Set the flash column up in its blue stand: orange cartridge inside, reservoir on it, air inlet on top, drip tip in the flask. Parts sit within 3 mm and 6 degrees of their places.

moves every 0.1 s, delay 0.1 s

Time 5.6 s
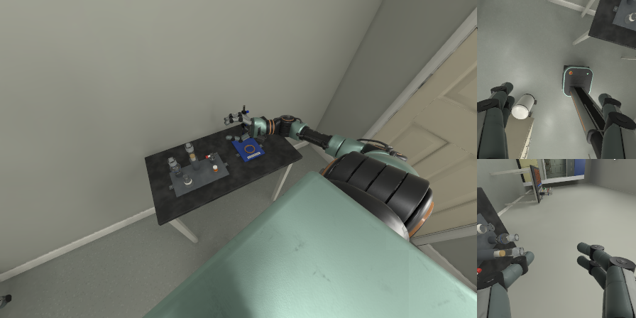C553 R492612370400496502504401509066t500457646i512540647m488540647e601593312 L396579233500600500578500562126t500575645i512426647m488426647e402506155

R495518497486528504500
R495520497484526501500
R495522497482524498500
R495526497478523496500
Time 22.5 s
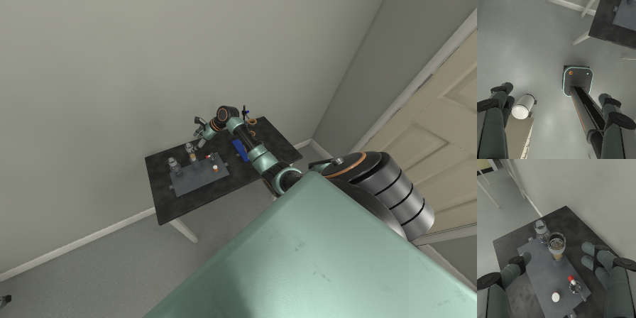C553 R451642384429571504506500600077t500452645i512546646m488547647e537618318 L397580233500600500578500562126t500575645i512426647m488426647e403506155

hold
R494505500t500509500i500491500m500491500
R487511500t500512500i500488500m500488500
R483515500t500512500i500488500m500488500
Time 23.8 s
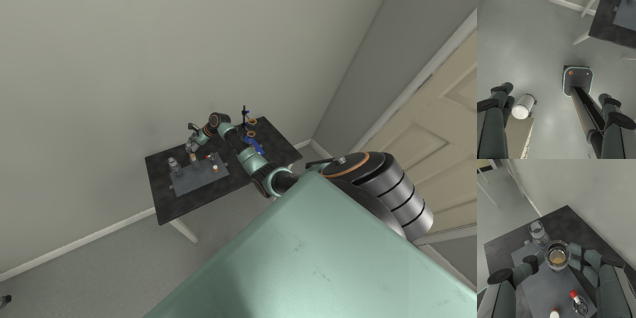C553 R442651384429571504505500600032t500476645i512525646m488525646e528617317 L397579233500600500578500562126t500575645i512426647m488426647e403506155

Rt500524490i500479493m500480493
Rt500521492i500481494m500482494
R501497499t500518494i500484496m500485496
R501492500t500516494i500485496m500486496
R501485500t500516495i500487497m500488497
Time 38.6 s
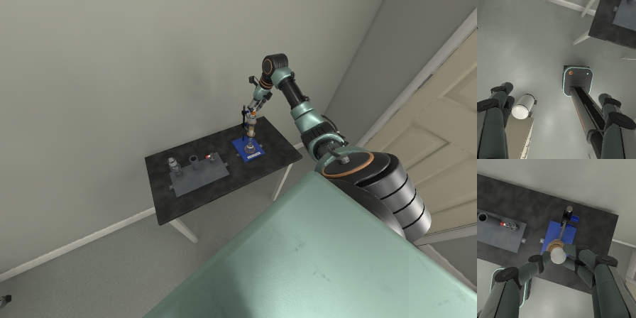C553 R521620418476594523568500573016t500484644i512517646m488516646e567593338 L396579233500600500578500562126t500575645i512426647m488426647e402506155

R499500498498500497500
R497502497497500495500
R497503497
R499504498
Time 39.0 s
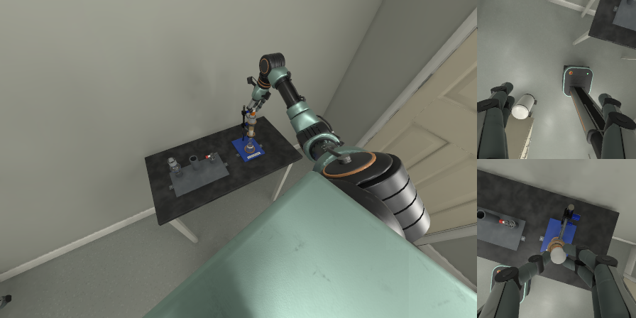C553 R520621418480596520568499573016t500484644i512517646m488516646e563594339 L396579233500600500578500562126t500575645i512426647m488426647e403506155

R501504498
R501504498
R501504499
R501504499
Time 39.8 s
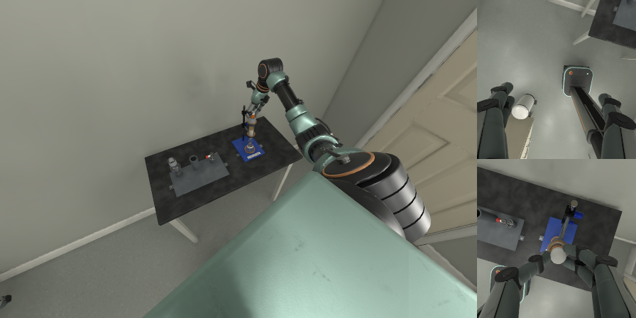C553 R521625417481596520568499573016t500484644i512517646m488516646e564596337 L396579233500600500578500562126t500575645i512426647m488426647e403506155

R501502499
hold
hold
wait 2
R499499498
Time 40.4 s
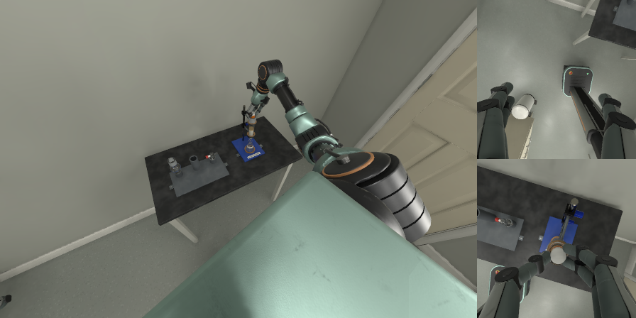C553 R521626418481596520568498573016t500484644i512517646m488516646e564596337 L396579233500600500578500562126t500575645i512426647m488426647e403506155

hold
hold
hold
Rt500504499i500497499m500498500
R501498499t500499500i500499500m500499500
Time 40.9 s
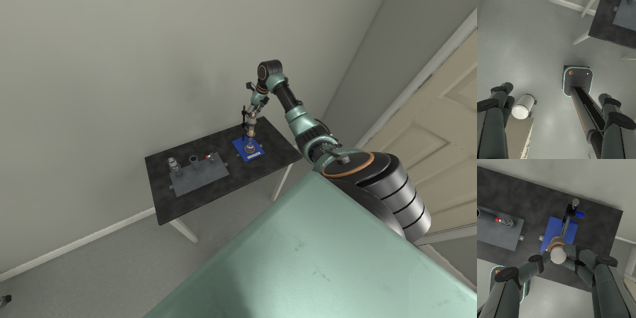C553 R520626417481596520568498573016t500484645i512517646m488516646e563596337 L396579233500600500578500562126t500575645i512426647m488426647e403506155

Rt500499500i500502500m500502500
Rt500497500i500503500m500503500
Rt500497500i500504500m500504500
R501498498t500491500i500508500m500508500
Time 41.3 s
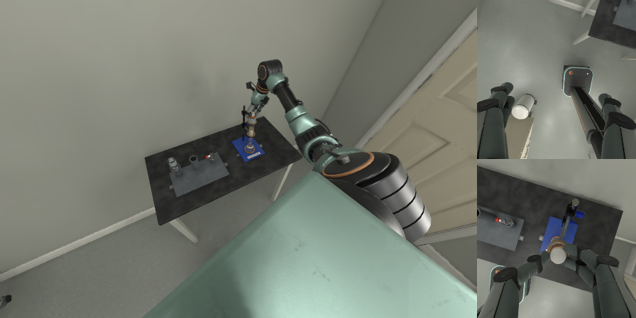C553 R520626417481596520568499573020t500482645i512520646m488518646e564596337 L396579233500600500578500562126t500575645i512426647m488426647e403506155

R502492497t500483500i500516500m500516500
R503486496t500476500i500523500m500523500
R504480495500499500500t500478500i500521500m500522500
R503478494501497502500i500514500m500515500
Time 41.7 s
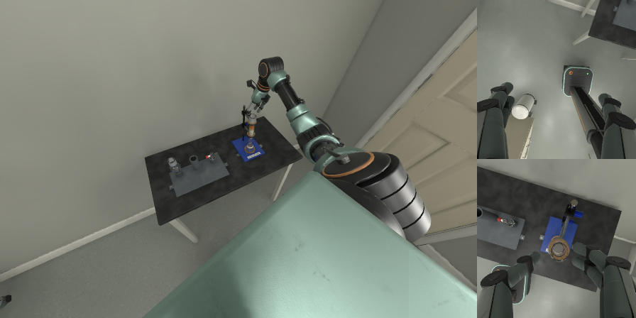C553 R521623416481596520568499573057t500462645i512537646m488536646e565595338 L396579233500600500578500562126t500575645i512426647m488426647e403506155

R499477490502494504500t500493500
R493478485503491506500
R482482480503489507500
R472488476503488508500
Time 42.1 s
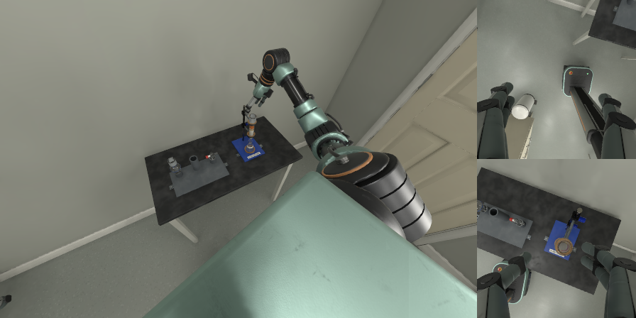C553 R519614412473594521561500579077t500452645i512547646m488546646e570592337 L396579233500600500578500562126t500575645i512426647m488426647e402506155

R461496473504488508500
R453505472504488508500
R448514472503488508500
R447520473503488508500
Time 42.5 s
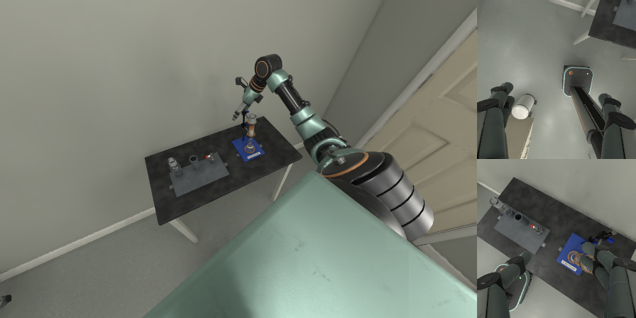C553 R499615401458589520545501589077t500452645i512547646m488546646e568599334 L396579233500600500578500562126t500575645i512426647m488426647e402506155

R447524473503490507500
R449526475502491506500
R449527476502491506500
R448530475502491506500
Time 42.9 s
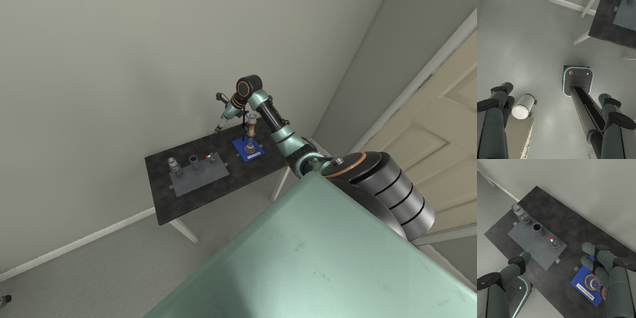C553 R480624392449584516533502594077t500452645i512547646m488546646e557609328 L396579233500600500578500562126t500575645i512426647m488426647e403506155

R449530476502492506500
R450530477502493506500
R450530477502493506500
R449531477502492506500
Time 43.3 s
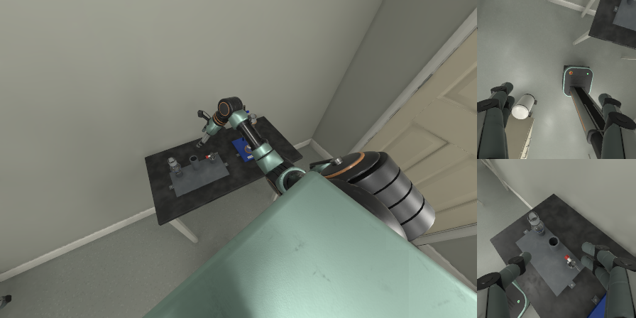C553 R458637382440579513522501598077t500452645i512547646m488546646e540618318 L396579233500600500578500562126t500575645i512426647m488426647e403506155

R449531478502492506500
R452530481501493506500
R458528485501494505500
R465525490501494504500
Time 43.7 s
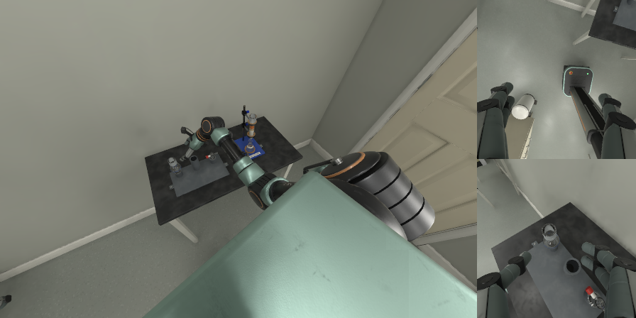C553 R434651373432573506510500600077t500452645i512547646m488546646e523621308 L397580233500600500578500562126t500575645i512426647m488426647e403506155

R477519494500496503500
R487511498500498503500
R496505500
hold
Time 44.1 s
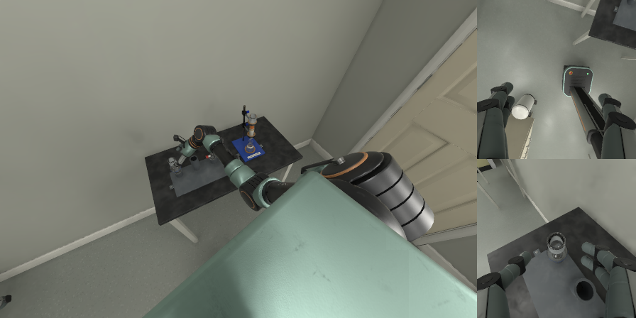C553 R427657372430571504506500600077t500452645i512547646m488546646e518619307 L397580233500600500578500562126t500575645i512426647m488426647e403506155

R502499499500500500500
hold
R500500500t500505500i500495500m500495500
R495505500t500513500i500488500m500488500
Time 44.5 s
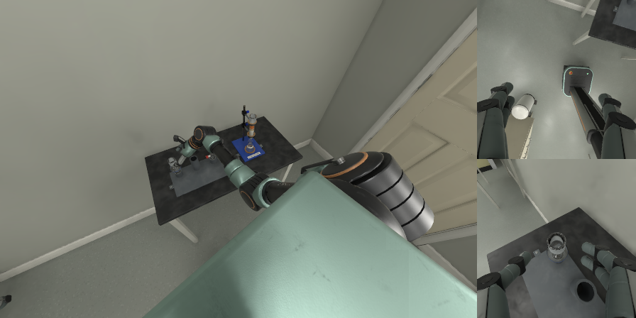C553 R427658372430571504506500600076t500453645i512546646m488546646e518619307 L397580233500600500578500562126t500575645i512426647m488426647e403506155

R489510501i500488500m500488500
R484514500t500512500i500488500m500488500
R484515500t500511500i500488500m500488500
R487513500t500511500i500488500m500489500
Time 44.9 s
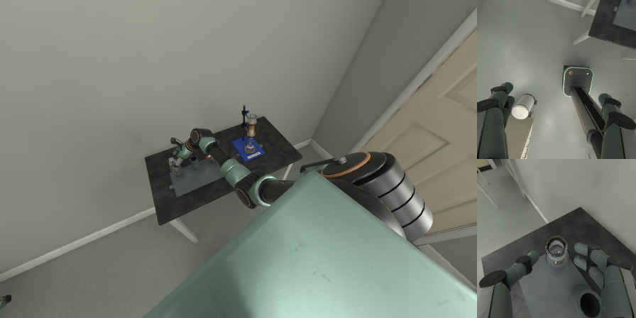C553 R421663372430571504506501600047t500467645i512532646m488532647e513616309 L397580233500600500578500562126t500575645i512426647m488426647e403506155

R491508500t500508498i500494499m500494499
R496503500t500502500i500498500m500498500
Rt500506499i500496499m500496499
Rt500517495i500486497m500487497
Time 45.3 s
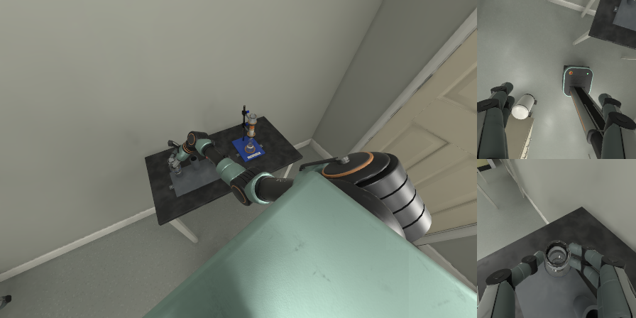C553 R418666372430571504506500600035t500474645i512526646m488526646e511615310 L397580233500600500578500562126t500575645i512426647m488426647e403506155

Rt500529488i500477493m500478493
Rt500529487i500476492m500477492
Rt500526489i500479493m500480493
Rt500521492i500483495m500484495
Rt500517494i500486496m500487496
Rt500515495i500488497m500489497
Rt500513496i500489497m500490498
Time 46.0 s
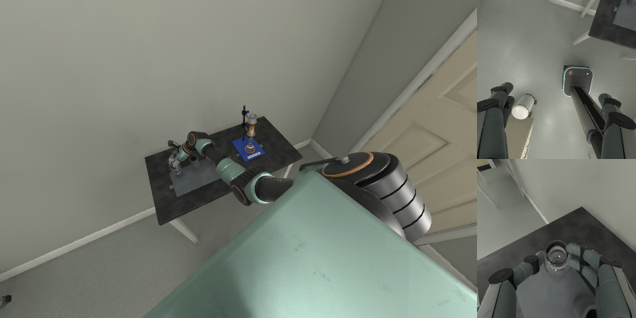C553 R418666372430571504506500600030t500476645i512524646m488524646e511615310 L397580233500600500578500562126t500575645i512426647m488426647e403506155

R502499500t500512496i500490497m500491498
R502499501t500511497i500491498m500492498
Rt500510497
Rt500509497i500492498m500493498
hold
Rt500508498i500493498m500494499
R501496500t500512496i500490497m500491498
R501489500t500513496i500489497m500490498
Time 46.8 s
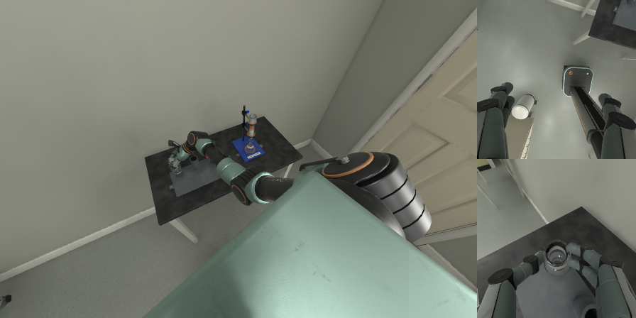C553 R418666373430571504506500600031t500476645i512524646m488524646e511615310 L397580233500600500578500562126t500575645i512426647m488426647e403506155

R501480500t500514496m500490497
R501472499
R505465501
R511460504
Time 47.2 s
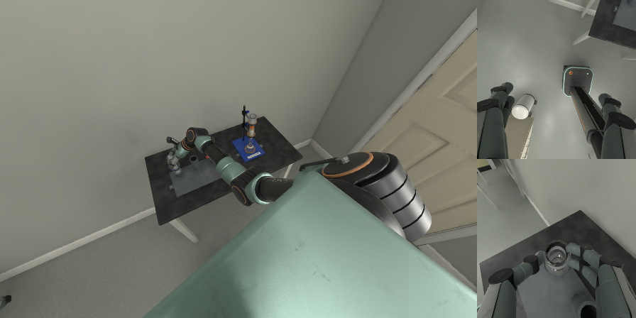C553 R419659373430571504506500600031t500476645i512524646m488523646e511615309 L397580233500600500578500562126t500575645i512426647m488426647e403506155

R521457509
R531458513
R539462517
R543464520
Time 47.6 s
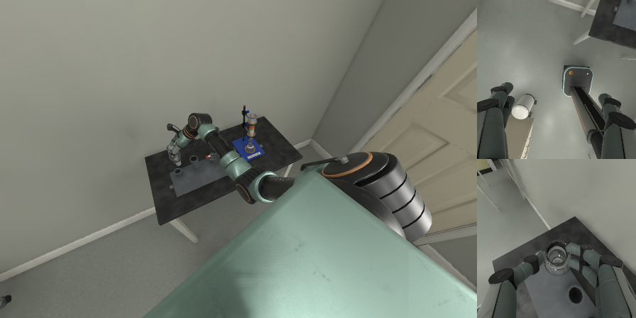C553 R426642376430571504506500600031t500476645i512524646m488523646e516616312 L397580233500600500578500562126t500575645i512426647m488426647e403506155

R544466520500500500500
R545467520
R545468520
R545467521
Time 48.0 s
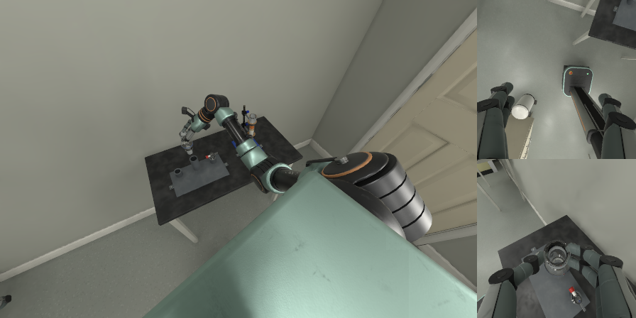C553 R446627385430571504506500600031t500476645i512524646m488523646e532613323 L397579233500600500578500562126t500575645i512426647m488426647e403506155

R545467521
R546468520
R546468519
R545467520
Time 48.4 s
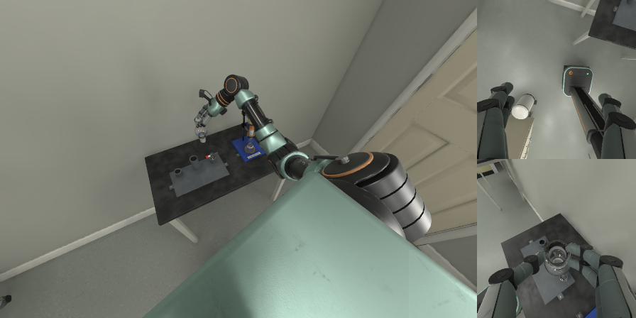C553 R464614393430571504506500600031t500476645i512524646m488523646e548605333 L397579233500600500578500562126t500575645i512426647m488426647e403506154

R545467520
R545469519500500499500
R546471519
R547471520
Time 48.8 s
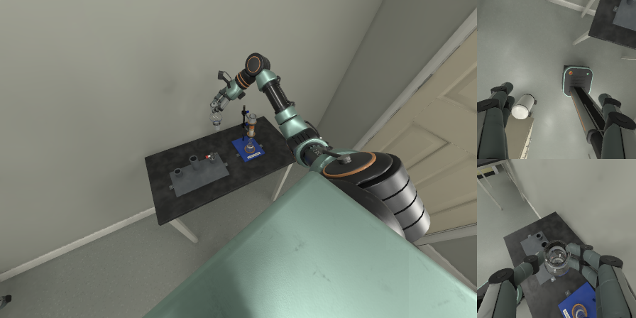C553 R483601402430572504506500600031t500476645i512524646m488523646e561594339 L396579233500600500578500562126t500575645i512426647m488426647e402506154

R548474520
R549477520
R551483521
R552491521
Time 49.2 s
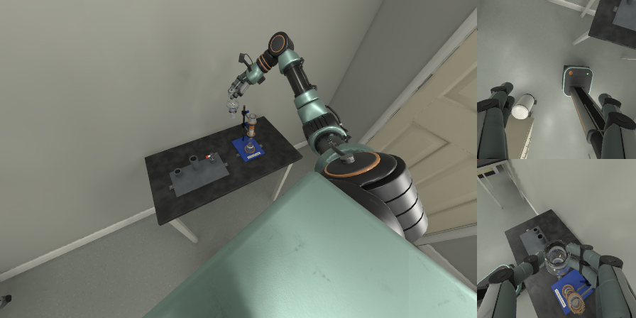C553 R503591410430572504506500600031t500476645i512524646m488523646e571584342 L396579233500600500578500562126t500575645i512426647m488426647e402506154

R547502519500499499500
R537513515
R525518510
R513516505
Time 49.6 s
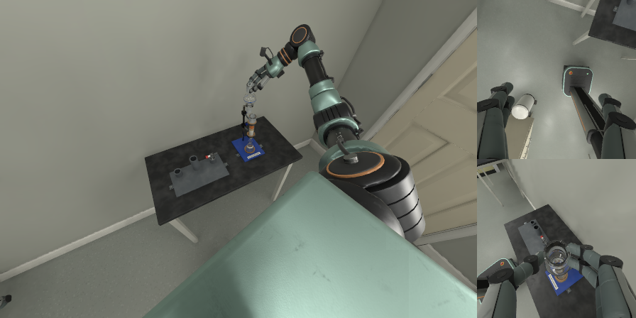C553 R520594418431572503505501600031t500476645i512524646m488523646e574579342 L396579233500600500578500562126t500575645i512426647m488426647e402506155

R505509500
R501503498
R500500498
hold
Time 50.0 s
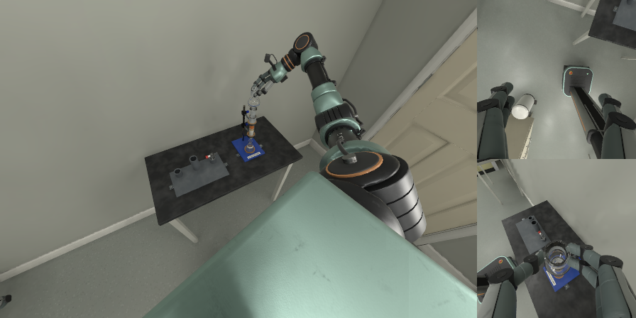C553 R523597419431572503505500600031t500476645i512524646m488523646e574580342 L396579233500600500578500562126t500575645i512426647m488426647e402506155

hold
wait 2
R499498497
hold
hold
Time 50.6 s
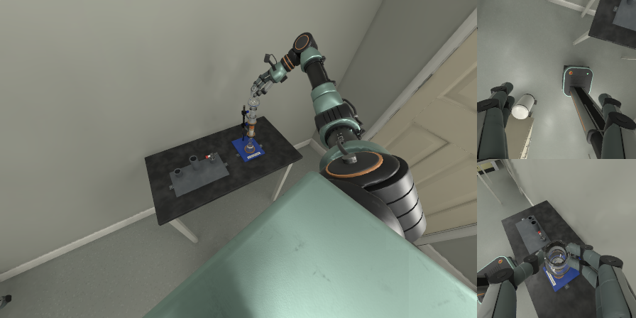C553 R522598419431572503505500600031t500476645i512524646m488523646e575580342 L396579233500600500578500562126t500575645i512426647m488426647e402506154

hold
R500499498
R500500496501500499500
R500501495
R501502496
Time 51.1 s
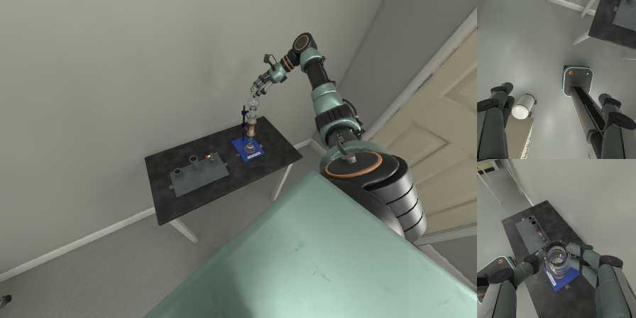C553 R522598418431573504505500600031t500476645i512524646m488523646e575580341 L396579233500600500578500562126t500575645i512426647m488426647e402506154

R501503498
R501505499
R500505499
R500504499
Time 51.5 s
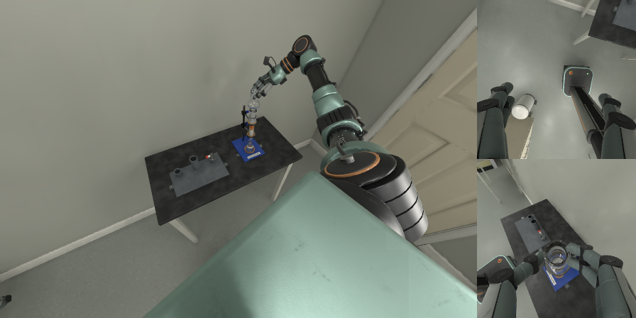C553 R522600418432573504505500600031t500476645i512524646m488523646e576581341 L396579233500600500578500562126t500575645i512426647m488426647e402506155

R500504498
R500504498
R501504498
R501504499
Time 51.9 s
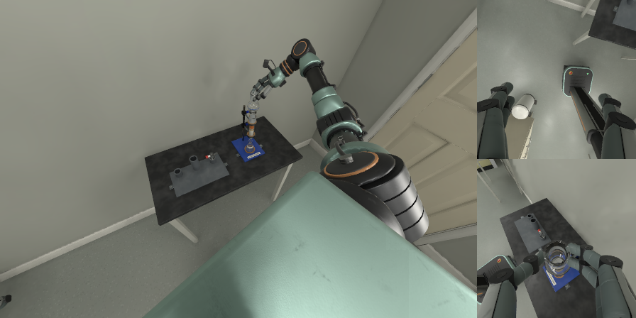C553 R522602418432573504505500600031t500476645i512524646m488523646e576582340 L396579233500600500578500562126t500575645i512426647m488426647e402506155

R500505499
R500504499
R500505498
R501504498
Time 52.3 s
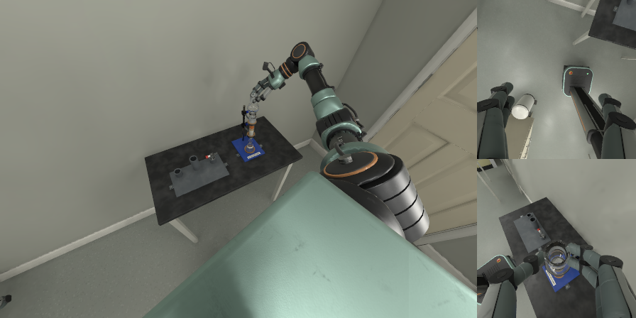C553 R522605418432573504505500600031t500476645i512524646m488523646e576583340 L396579233500600500578500562126t500575645i512426647m488426647e402506155

R500504498
R501504499
R500503499
hold
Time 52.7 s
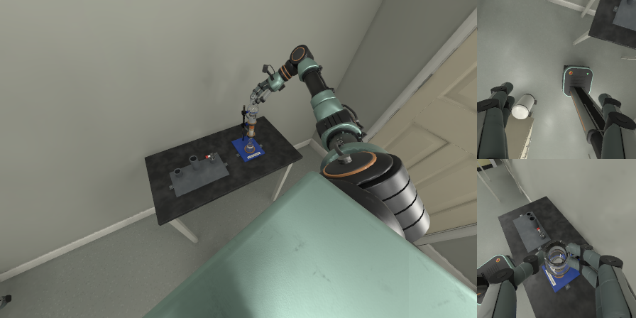C553 R522607418432573504505499600031t500476645i512524646m488523646e576583339 L396579233500600500578500562126t500575645i512426647m488426647e402506155

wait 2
Rt500507498i500494499m500495499
Rt500499500i500499500m500499500
Rt500498500i500502500m500501500
Rt500497500i500503500m500503500
Rt500497500i500504500m500504500
R501498498t500492500i500508500m500508500
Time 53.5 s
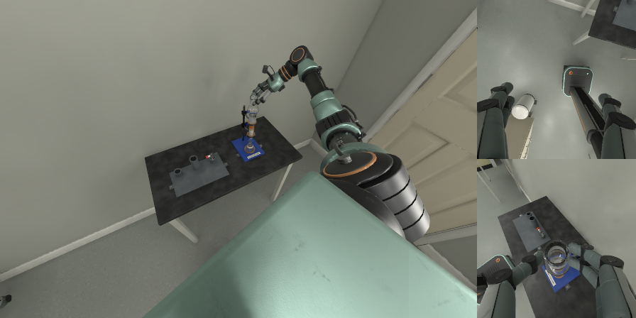C553 R522607418432573504505500600035t500473645i512526647m488525647e576583340 L396579233500600500578500562126t500575645i512426647m488426647e402506155

R505493498t500487500i500512500m500513500
R510488498t500489500
R513484498
R513482497501499499500
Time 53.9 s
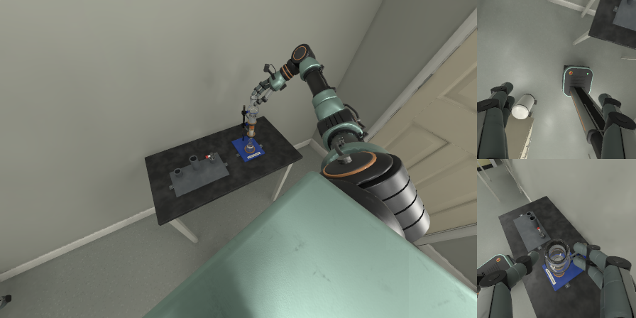C553 R525604418432573504505500600058t500461645i512537647m488537647e579581339 L396579233500600500578500562126t500575645i512426647m488426647e402506155

R508479493502497497500
R500476488503496495500
R487477483504495494500
R477483480504495495500
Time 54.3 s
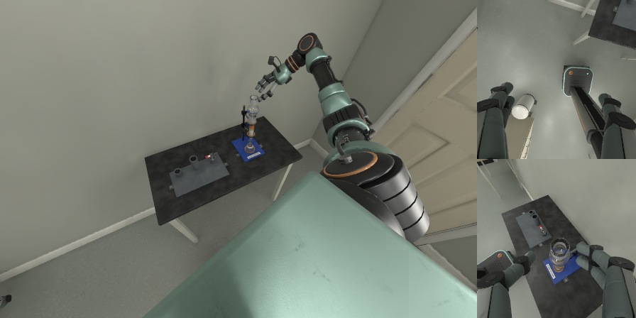C553 R526596415435576504501496600061t500460645i512538647m488539647e580579339 L396579233500600500578500562126t500575645i512426647m488426647e402506155

R468495478505494495500
R462508477505494495500
R458523478505494496500
R457535479505494497500
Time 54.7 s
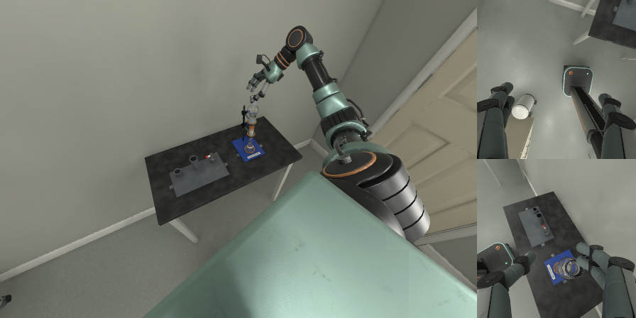C553 R515595408440580504494490599061t500460645i512538647m488539647e578582339 L396579233500600500578500562126t500575645i512426647m488426647e402506155

R460544483505494498500
R464548486504495498500
R466552487504495498500
R468553489504495498500
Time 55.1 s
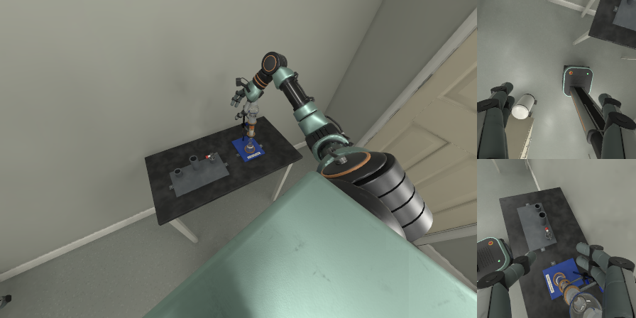C553 R498613401443582505485484598061t500460645i512538647m488539647e570595336 L396579233500600500578500562126t500575645i512426647m488426647e403506155

R469556490504496499500
R471556491504496499500
R473555492505496499500
R474556493505496500500
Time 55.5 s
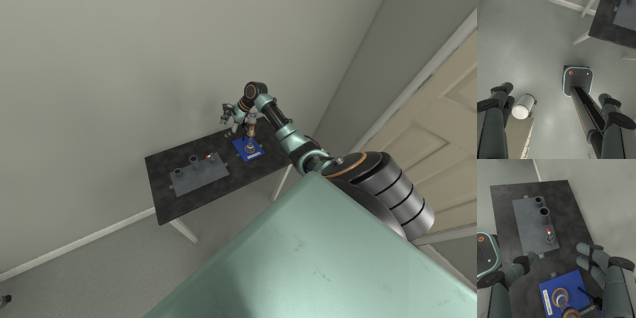C553 R484638397445583505478479595061t500460645i512539647m488539647e555611327 L396579233500600500578500562126t500575645i512426647m488426647e403506155

R475556494504497500500
R475556495504497500500
R479546496505496500500
R484538496505497500500
